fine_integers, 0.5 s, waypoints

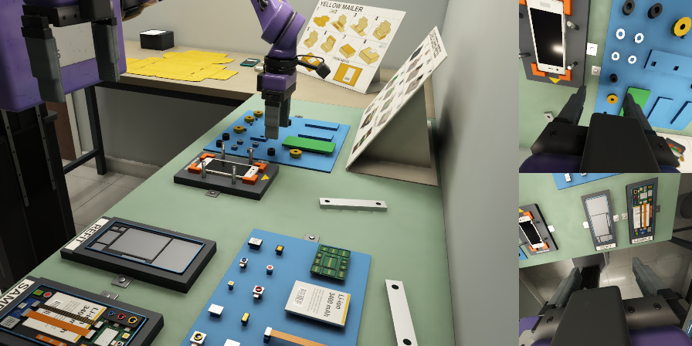R 381 -272 259, 0 0 -100, 0 -100 0, 94. L 523 137 76, 0 0 -100, -1 100 0, 68. Base. Camera 767 -700 411, -28 84 -46, 94 34 4
38052,-27206,25938,-31403,20,-3,9400,52339,13722,7629,-177,31389,-73,6828,0,0,0

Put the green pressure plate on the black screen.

38116,-27151,25953,-31412,20,-3,9400,56782,22101,4829,-189,31370,4,6828,-16,0,-4
